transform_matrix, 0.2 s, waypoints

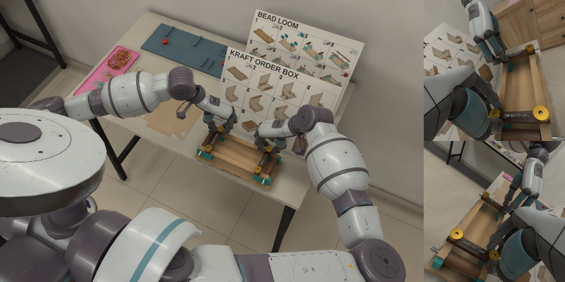R 639 -202 901, 1 0 -100, 2 100 0, 15, tips 21 40 153, 34 76 154, 8 76 153. L 639 -7 900, 0 0 -100, -45 89 0, 15, tips 22 -41 153, 34 -76 155, 9 -76 154. Base. Camera -41 -398 2068, 45 28 -85, 47 -88 -5
right matrix: -1.000 0.020 0.005 0.639 0.020 1.000 -0.003 -0.202 -0.006 -0.003 -1.000 0.901; gripper: 0.015; thumb: 0.021 0.040 0.153; index: 0.034 0.076 0.154; middle: 0.008 0.076 0.153
left matrix: -0.893 -0.451 0.003 0.639 -0.451 0.893 0.003 -0.007 -0.004 0.002 -1.000 0.900; gripper: 0.015; thumb: 0.022 -0.041 0.153; index: 0.034 -0.076 0.155; middle: 0.009 -0.076 0.154
base: 0.000 0.000 0.000

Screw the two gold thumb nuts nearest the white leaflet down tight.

right matrix: -0.970 0.242 0.006 0.638 0.242 0.970 0.005 -0.201 -0.004 0.007 -1.000 0.900; gripper: 0.000; thumb: 0.023 0.058 0.147; index: 0.032 0.065 0.151; middle: 0.008 0.068 0.150
left matrix: -0.969 -0.247 0.004 0.639 -0.247 0.969 -0.006 -0.008 -0.002 -0.007 -1.000 0.901; gripper: 0.001; thumb: 0.024 -0.061 0.146; index: 0.032 -0.066 0.152; middle: 0.008 -0.068 0.151
